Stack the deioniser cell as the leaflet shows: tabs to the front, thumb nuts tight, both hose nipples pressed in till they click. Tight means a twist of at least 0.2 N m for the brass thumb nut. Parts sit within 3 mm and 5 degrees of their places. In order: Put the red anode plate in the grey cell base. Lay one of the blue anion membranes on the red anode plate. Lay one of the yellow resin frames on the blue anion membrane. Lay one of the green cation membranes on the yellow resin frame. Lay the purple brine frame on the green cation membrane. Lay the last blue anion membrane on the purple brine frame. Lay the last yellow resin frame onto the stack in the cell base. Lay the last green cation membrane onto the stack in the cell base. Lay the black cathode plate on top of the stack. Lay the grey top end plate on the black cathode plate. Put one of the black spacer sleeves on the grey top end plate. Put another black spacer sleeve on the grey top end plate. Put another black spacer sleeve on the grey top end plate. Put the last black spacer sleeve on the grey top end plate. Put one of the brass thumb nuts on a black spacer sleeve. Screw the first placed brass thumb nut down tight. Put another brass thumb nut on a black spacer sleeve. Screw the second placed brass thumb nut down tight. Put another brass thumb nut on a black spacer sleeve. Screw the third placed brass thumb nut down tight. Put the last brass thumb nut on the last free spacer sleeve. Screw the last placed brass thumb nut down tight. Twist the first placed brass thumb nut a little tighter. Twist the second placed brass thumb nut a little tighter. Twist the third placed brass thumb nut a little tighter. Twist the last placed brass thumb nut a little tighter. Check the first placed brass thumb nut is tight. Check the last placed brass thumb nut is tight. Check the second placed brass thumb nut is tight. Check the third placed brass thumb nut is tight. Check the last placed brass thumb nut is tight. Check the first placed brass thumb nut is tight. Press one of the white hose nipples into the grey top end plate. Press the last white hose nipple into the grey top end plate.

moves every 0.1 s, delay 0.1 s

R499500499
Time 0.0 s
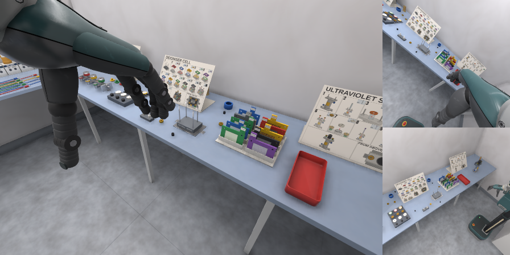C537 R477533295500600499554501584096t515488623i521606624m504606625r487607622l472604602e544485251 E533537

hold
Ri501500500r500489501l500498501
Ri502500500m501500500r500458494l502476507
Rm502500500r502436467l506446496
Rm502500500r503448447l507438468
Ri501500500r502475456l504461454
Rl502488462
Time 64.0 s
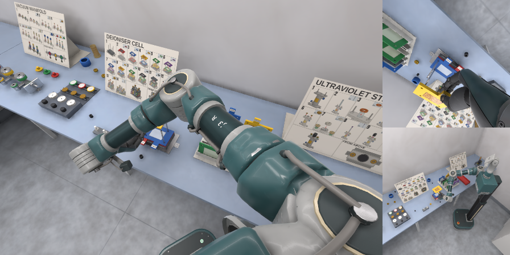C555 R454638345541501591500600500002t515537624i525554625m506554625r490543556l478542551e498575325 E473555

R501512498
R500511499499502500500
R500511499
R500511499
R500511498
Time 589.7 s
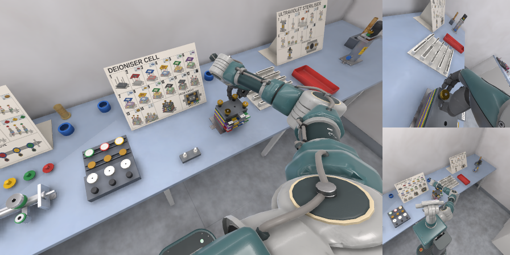C555 R551646396500600500584499554031t515524624i524570625m506570625r490540560l479540555e582583318 E473555

R499499499500448499500l500499504
R499499499500448500500r500500502
R500498499500449500500m500499500r500500502l500500502
R500498499500450500500
R500499499500452500500r500500502
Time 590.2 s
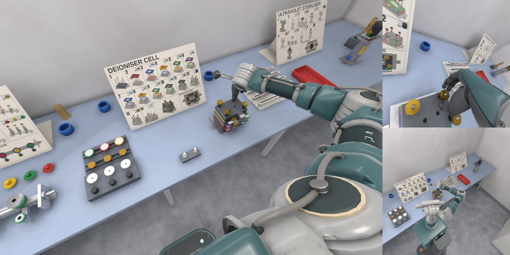C555 R550646395501600500512500599030t515524624i524569625m506569625r490540565l478539559e597573308 E473555

R500499500500458500500
R500499500500467501500
R500498500500478501500
R500498500501486501500
R499499499501493500500
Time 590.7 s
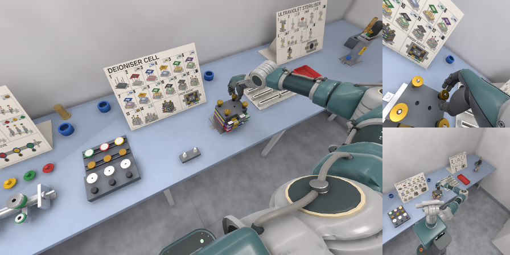C555 R550646396501600500461500592030t515525624i524569625m506569625r490540566l478539560e600569306 E473555

hold
R499499498
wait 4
R500499497
hold
hold
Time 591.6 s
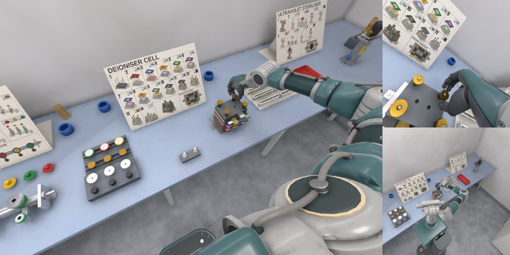C555 R550646396501600501459500591030t515525624i524569625m506569625r490540566l478539560e600569306 E473555

hold
Rt500503500i500497500m501497500
R499499498500501500500t500505500i500496500m501496500
R499499498500502500500t500505500i500496500m500496500
R499499498500502500500t500505500i500496500m500496500
R500499498500502500500t500499500i500496500m500496500
R499499499500504500500i500496500m500496500
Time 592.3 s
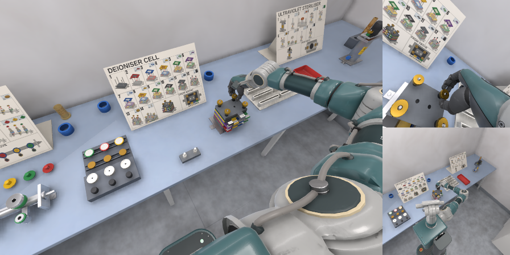C555 R550646396501600501461500592021t514528625i524564625m506564625r490540566l478539560e600569306 E473555

R499500498500515500500i501500500m500495500
R499500498500527500500t501507498i500498499m500499499
R500499497500535500500t502516496i499494498m499495498r500501498l501500498
R500499498500543500500t503523493i498490497m499491495r500500497
R500499499501552500500t503523493i498489497m499488495l501500497
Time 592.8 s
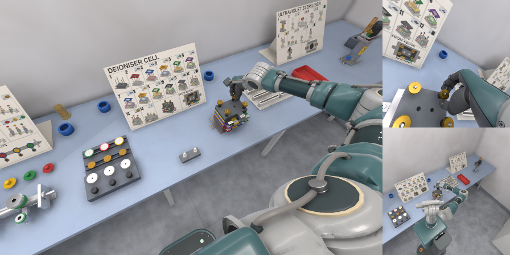C555 R550646395500600500498500600018t514530624i524562625m506563625r490540565l479539559e598572307 E473555

R499499499501558500500t502519494i498490497m500489495r500500497e471524520
R500499499501560500500t502521493i498489496m500489495r500500497l500500498
R500499499501560500500r500500497l500500498
R500499498500560500500r500500497l500500498
R500499498500560501500t503522493i498491497r500500497l500501498e448517525
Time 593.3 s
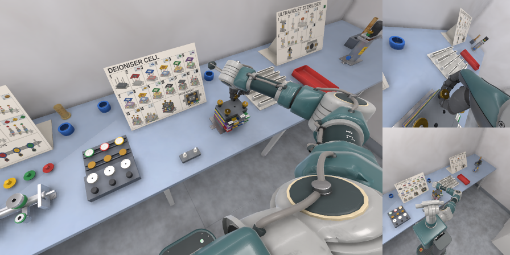C555 R551646395500600501582499557017t514530624i524561625m507562625r490540561l479539555e580585318 E473555

R500499497500560501500t503521493l500501498
R500499497500544500500t503515495i499494498m499492497r500501498l500501498
R500499496499521499500l500501498
R500499497
R500499497t502517495i499492498r499501499
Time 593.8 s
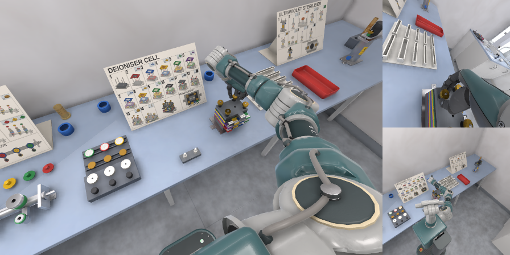C555 R551646395500600500599500489018t515529624i524562625m506562625r491541557l478541552e565588324 E473555

Rt501520494i498491497m499491496l500501499
Rt501514496i499494498m500494497
R500499498500499500500t500503499i499499499m500499499r501500500l500499500
R500499498500498500500t500499500i500501500m500501500r501499501l500499501
Rt500498500i500501500m500501500
R500499498500492500500t500498500i500502500m500502500
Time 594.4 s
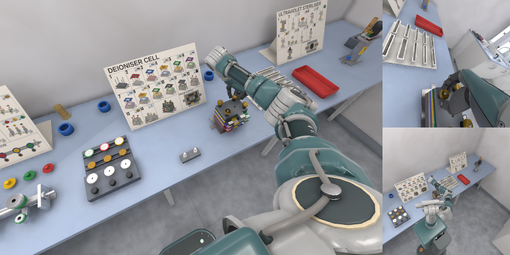C555 R551646395501600500600499491021t515527624i524563625m506563625r491540557l478541552e565588324 E473555

R500499499500475500500t500498500i500503500m500503500
R500499499500458500500t500497500i500504500m500504500
R500499499500449500500t500498500i500504500m500504500r500500502l501500501e545487481
R500499498500448500500r499500504l500500503
R499499499500448500500r500499504l500499503
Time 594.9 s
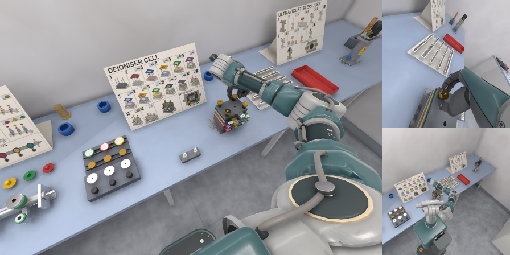C555 R551646395501600500584499553029t515524624i524568625m506568625r491540559l478541553e582584317 E473555

R499499499500448500500i500501500r499500506
R499499499500448500500r500500504l500500502
R499498499500448500500r500501503l500500502
R499499499500449500500r500500502
R499498499500452500500l500500502
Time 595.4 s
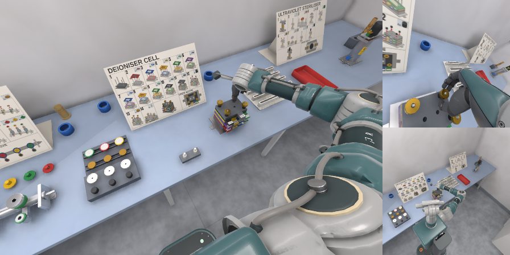C555 R550646395501600499512500599030t515524624i524569625m506569625r490540565l478540557e597574308 E473555

R500498500500459501500m500501500
R500498500501467501500l501500501
R500498500501477501500l501499502
R499498499501486501500
R499499499500493501500l500499501
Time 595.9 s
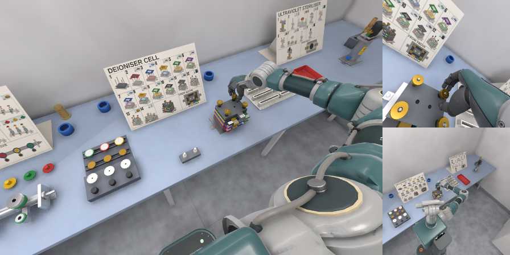C555 R550646395501600501461500592030t515524624i524569625m506569625r490540566l479539559e600570306 E473555

hold
R499499499500500500500
hold
hold
hold
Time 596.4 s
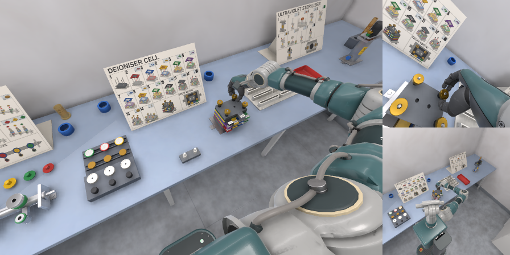C555 R550646396500600500459500591030t515524624i524569625m506569625r490540566l478539560e600570306 E473555

Rt500504500i500496500m500496500
R499499498500501500500
R499499499500502500500t500504500i500496500m500496500
R499499499500502500500t500504500i500496500m500496500
R499499499500502500500t500504500i500496500m500496500
R499499498500504500500t500499500i500496500m500496500
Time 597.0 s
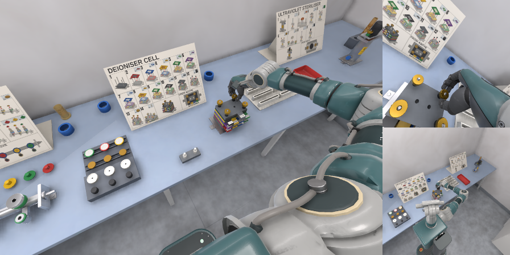C555 R550646396500600500461500592021t515528624i524564625m506564625r490540566l478539560e600570306 E473555

R499500498500515500500i499501500m500496500
R499500498500527500500m500496500
R499500498500535500500t501510498i499495499m500497499r500500499l501500499
R499499498501542500500t502518495i499490498m500494497r500500497l501500497
R499499498501551500500t503525492i499488496m499491495
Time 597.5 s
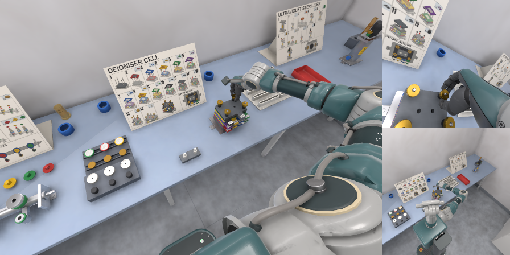C555 R550646396500600500506500600018t514529624i524562625m506561625r490540565l479539558e598573307 E473555

R499499498501558500500m499490495r500500497e471524520
R499499498501561500500i498488496m499489495r500500497l501500498
R500499498500561500500r500500497l501501498
R500499498500560500500m500490496r500500497l501501498
R499499498500560500500r500500497l500500498
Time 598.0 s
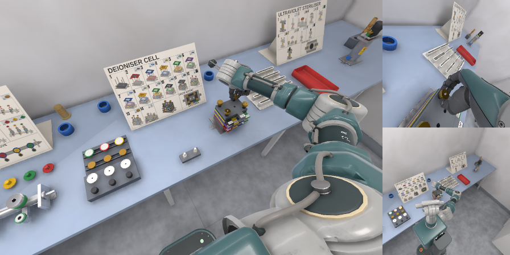C555 R551646395500600501588500548016t513530624i524561625m506560625r490540561l479540555e580585318 E473555

R499499498500559500500e444511525
R499499497500544500500t505523492i498489496r500501497l500500498
R499499497499522500500
hold
Rt505518495i498490497m499492497r499501499l500501499
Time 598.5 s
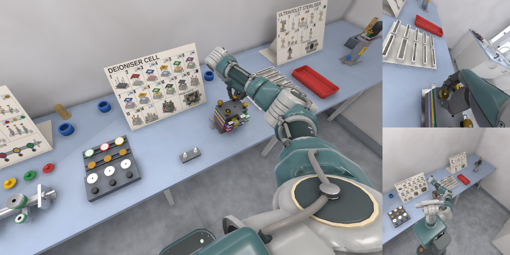C555 R551646395501600500599500490016t514530624i524561625m506560625r491540557l479540552e565589324 E473555

Rt504516496i498491497m499493497
Rt502511497i499494498m500496498
R500499499500499500500t500503499i500498499m500499499r501500500l500499500
Rt499500500i500501500m501501500
R500499499500498500500t499499500i500501500m500502500
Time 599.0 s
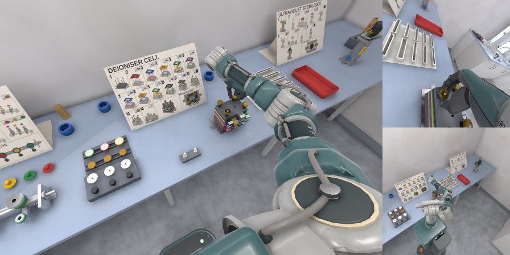C555 R551646395500600500600500491019t515528624i524563625m506561625r491541557l478540552e565588324 E473555

R499499499500492500500t499499500i500502500m500502500
R500499499500475500500t499498500i500502500m500503500
R500499499500459500500t500495500i500506500m500507500r499499502l501500502
R500499498500450499500t500497500m500508500r500498503l501499503
R500499499500448499500m500505500r499499506e545483480
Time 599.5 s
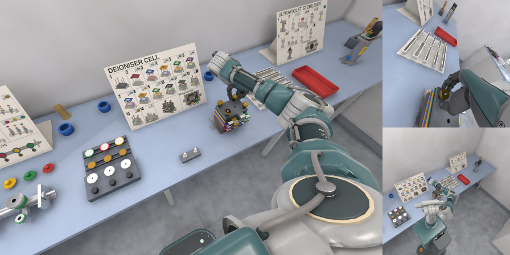C555 R551646395501600500593500537030t514524625i524568626m506568625r491540559l479539553e577587319 E473555

R499499499500448500500t501500500i500501500m500501500r500500504l500500505
R499499499500448500500
R499499499500448500500r500500502
R500499499500449500500r500500502l500500502
R499498499500450501500
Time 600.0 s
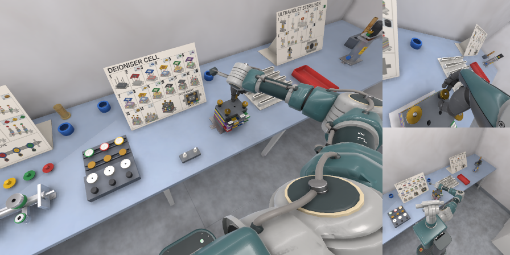C555 R550646395501600500529500596031t515524624i524570626m506569625r490539564l479539558e595576309 E473555

R499498499500452501500r500500502
R500498500500458500500
R500498501501467500500r500501501
R500499500501477501500
R500499499500486501500
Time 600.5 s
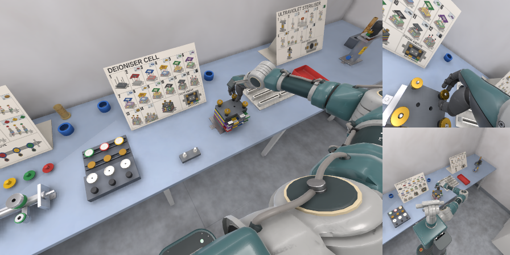C555 R550646396501600500467500595031t515524624i524570626m506569625r490540566l479539559e600571306 E473555

R500499499500493500500
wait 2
Rt500501500i499499500
R499499498500501500500t500505500i499494500m500496500
R499499498500502500500t500505500i500494500
R499499498500502500500t500505500i500494500m500495500
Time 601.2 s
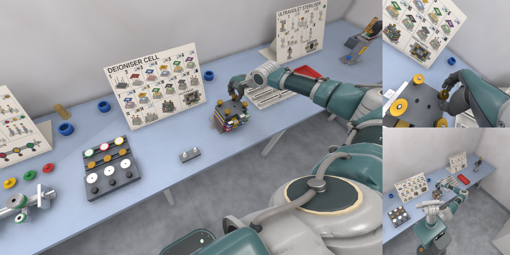C555 R550646396501600500459500591026t515526625i523567626m506567625r490540566l479539559e600570306 E473555

R499499499500502500500t500500499i500494500m500495500
Rt500499500i500494500m500495500
R499499499500504500500i500499499m500495500
R500499498500515500500m500495500
R500500497500528500500t501507499i499495499m500499499
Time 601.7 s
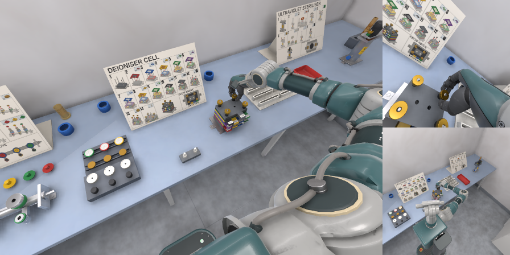C555 R550646396501600500465500594021t515525625i524561626m506561626r490540566l479539559e600570306 E473555

R500500497501536500500t501514496i499491498m500495497r500500498l500500498
R500500497501544500500t502521493i498487496m499491495r500500497
R500500498501553500500t503522493i498486496m499488495l501500497
R500499498501559501500i497486495r500500497
R500499498500560501500i497486495r500500497l501501498e461526524
